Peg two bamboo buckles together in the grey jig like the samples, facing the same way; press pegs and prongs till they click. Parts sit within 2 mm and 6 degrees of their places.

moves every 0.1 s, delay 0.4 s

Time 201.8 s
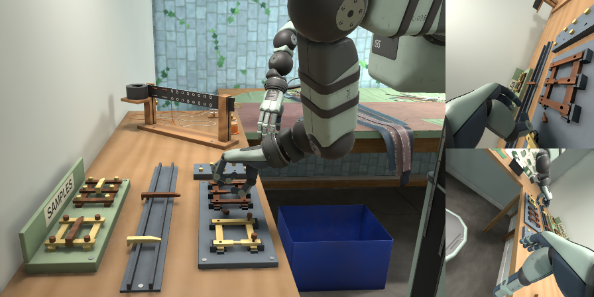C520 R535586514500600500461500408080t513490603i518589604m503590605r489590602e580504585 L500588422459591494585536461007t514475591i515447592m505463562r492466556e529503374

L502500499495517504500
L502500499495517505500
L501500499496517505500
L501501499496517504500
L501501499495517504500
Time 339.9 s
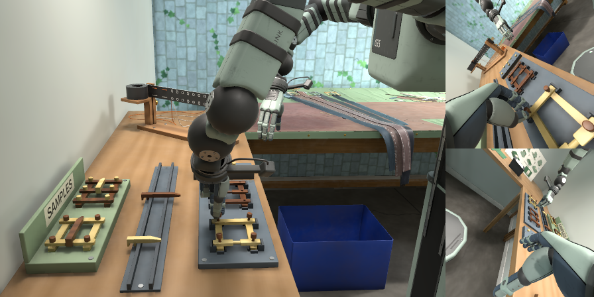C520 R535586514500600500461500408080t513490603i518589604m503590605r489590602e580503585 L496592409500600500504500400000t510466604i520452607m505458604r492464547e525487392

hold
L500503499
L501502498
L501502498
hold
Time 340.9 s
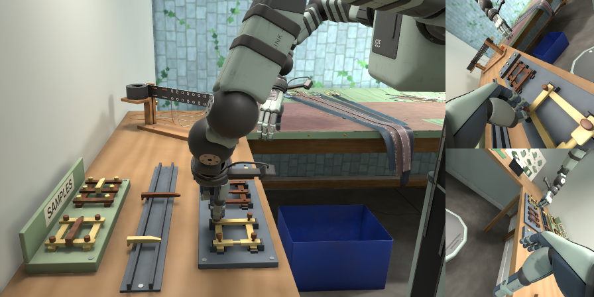C520 R535586514500600500461500408080t513490603i518589604m503590605r489590602e580503585 L496593409500600500504500400000t510465604i520452607m505458604r492464547e525489392

Lt500501500i499500500m500499500
Lt500501500i499500500m500499500
Lt500502500i499498500m500497500
Lt501506500i499494499m500492500r500501502
Lt502506500i500494498m500490501r500501504
Lt502505500i500498498r500501504
Li500501499m500497501r500501505
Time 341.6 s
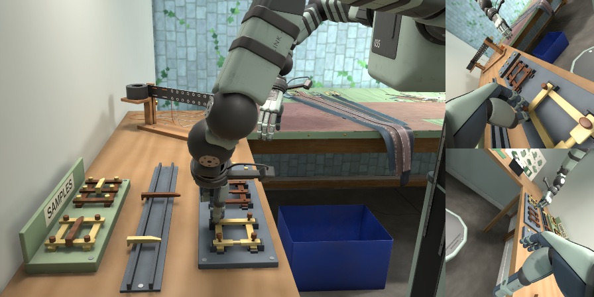C520 R535586514500600500461500408080t513490603i518589604m503590605r489590602e580503585 L496594409500600500504500400002t510467604i520449607m505457604r492464547e524489392

Li500502500r500501504
Lr500501504
L501496500
L501491500i500501500
L500488503
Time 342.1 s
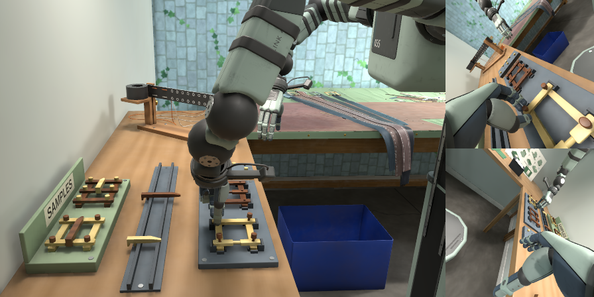C520 R535586514500600500461500408080t513490603i518589604m503590605r489590602e580503585 L496594409500600500504500400015t512474604i520445605m505447605r492465552e524489392

L500488509
L497491523
L494494538
L492497548
L491499553
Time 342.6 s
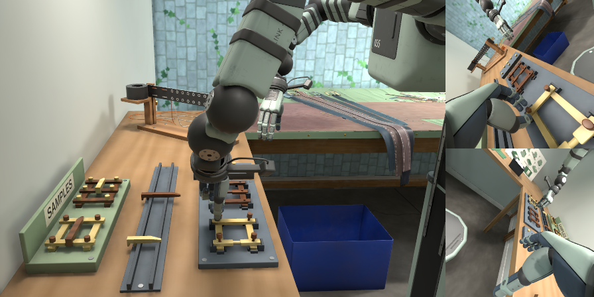C520 R535586514500600500461500408080t513490603i518589604m503590605r489590602e580503585 L496591410500600500504500400015t512474604i520447605m505447605r492466555e525486392

L491500555
L491499555
L491499554500500500500
L491499554
L491501552
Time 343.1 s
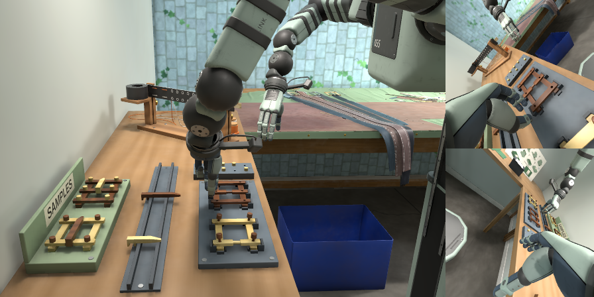C520 R535586514500600500461500408080t513490603i518589604m503590605r489590602e580503585 L492588430500600500504500400015t512474604i520447605m505447605r492466555e524484404

L492504549
L493507541
L495509530
L498508518
L500506508
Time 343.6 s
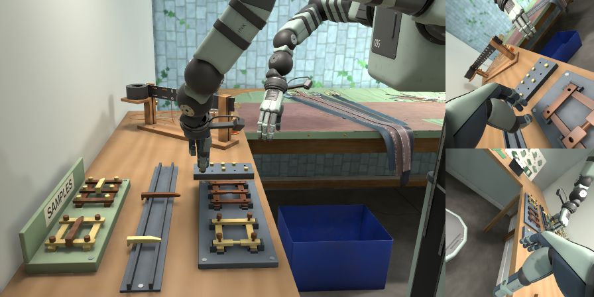C520 R535586515500600500461500408080t513490603i518589604m503590605r489590602e580503585 L487588459500600499504499400015t512474604i520447605m505447605r492466555e524488420

L500503502
hold
hold
hold
hold
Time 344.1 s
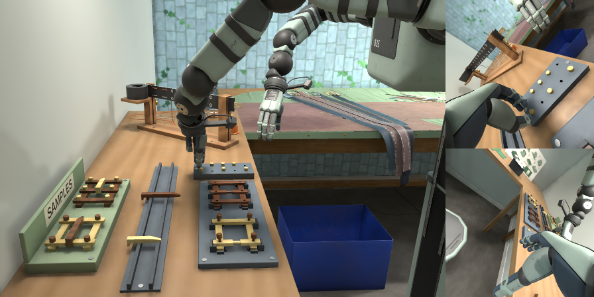C520 R535586514500600500461500408080t513490603i518589604m503590605r489590602e580503585 L485593474500600499503499400015t512474604i520447605m505447605r492466555e524496426

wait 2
L502500498
L502503498
L502505498500500501500
L502507498
L502506499
L502503499
hold
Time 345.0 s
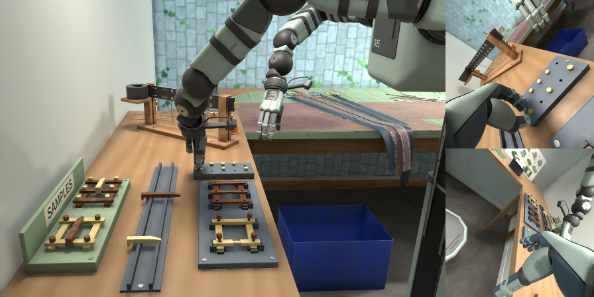C520 R535586514500600500461500408080t513490603i518589604m503590605r489590602e580503585 L485594474500600499503499400015t512474604i520447605m505447605r492466555e524496426

L501500499
hold
hold
Li500501500m500501500
L501500499500501500500t501497500i500504500m500504500
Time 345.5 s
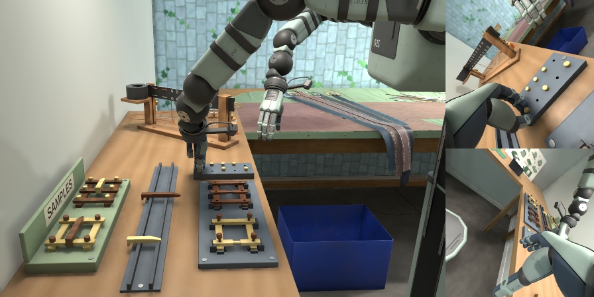C520 R535586514500600500461500408080t513490603i518589604m503590605r489590602e580503585 L485596474499600499503499400015t512474604i520447605m505447605r492466555e524498427

L501500499500502500500m500504500
L501500498t500497500i500505500m500505500
Lt500497501i500505500m500505500
Li500505500m500505500
Lt500496500i500502499m500505500
Lt500498499i500503499m500500499
Lt501494498i499505499m500501499r500500499
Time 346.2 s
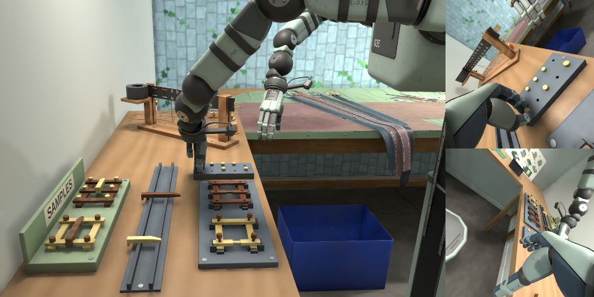C520 R535586515500600500461500408080t513490603i518589604m503590605r489590602e580503585 L485596474499600499502499400007t513471604i520451606m505452605r492466555e524499426

L501501499t501493497i499506498r500500497
Lt501493498m500502499
hold
L501500498r500500498
L501498498r500500498
